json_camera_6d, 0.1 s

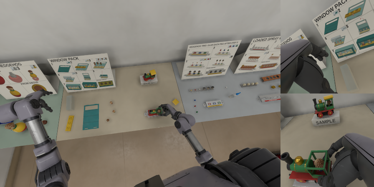R 153 138 840, -70 32 64, 4 -87 49, 20, tips 14 21 124, 22 68 125, 5 45 63, -12 43 56, -28 40 51. L -553 50 659, 0 36 93, 36 87 -34, 96, tips 15 12 123, 26 -105 124, 5 -106 125, -16 -106 122, -40 -102 103. Base. Camera 882, 0 -36 -93
{"right": {"position": [0.153, 0.138, 0.840], "rotation": [-0.710, -0.370, -0.599, 0.044, -0.872, 0.487], "gripper": 0.020, "thumb": [0.014, 0.021, 0.124], "index": [0.022, 0.068, 0.125], "middle": [0.005, 0.045, 0.063], "ring": [-0.012, 0.043, 0.056], "little": [-0.028, 0.040, 0.051]}, "left": {"position": [-0.553, 0.050, 0.659], "rotation": [0.932, -0.339, 0.132, 0.364, 0.868, -0.338], "gripper": 0.096, "thumb": [0.015, 0.012, 0.123], "index": [0.026, -0.105, 0.124], "middle": [0.005, -0.106, 0.125], "ring": [-0.016, -0.106, 0.122], "little": [-0.040, -0.102, 0.103]}, "base": [0.000, 0.000, 0.000]}

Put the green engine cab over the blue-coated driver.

{"right": {"position": [0.153, 0.146, 0.846], "rotation": [-0.719, -0.374, -0.586, 0.042, -0.865, 0.500], "gripper": 0.006, "thumb": [0.018, 0.057, 0.112], "index": [0.019, 0.034, 0.110], "middle": [0.005, 0.045, 0.063], "ring": [-0.012, 0.043, 0.056], "little": [-0.027, 0.040, 0.051]}, "left": {"position": [-0.553, 0.051, 0.659], "rotation": [0.932, -0.339, 0.132, 0.364, 0.868, -0.339], "gripper": 0.096, "thumb": [0.015, 0.012, 0.123], "index": [0.026, -0.105, 0.124], "middle": [0.005, -0.106, 0.125], "ring": [-0.016, -0.106, 0.122], "little": [-0.040, -0.102, 0.103]}, "base": [0.000, 0.000, 0.000]}
